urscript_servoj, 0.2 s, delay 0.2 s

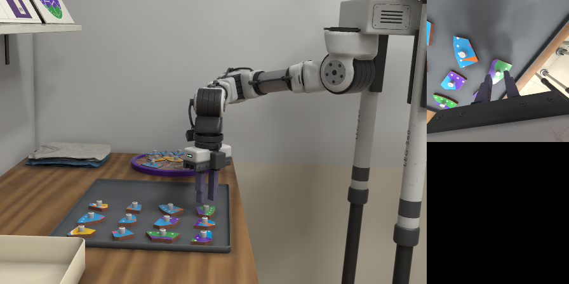R joints 53 79 -98 130 77 -91 131, 589 86 788, 0 0 -100, -80 -60 0, 26. Torso joints 605. Base. Camera 730 1363 1184, -12 -97 -20, -99 11 4
servoj([0.9183, 1.3817, -1.7096, 2.2700, 1.3406, -1.5890, 2.2910])
rq_move(194)
set_torso([0.605])
set_base([0.000, 0.000, 0.0000])

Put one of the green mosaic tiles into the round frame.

servoj([0.9229, 1.3601, -1.7470, 2.2597, 1.3003, -1.5711, 2.2830])
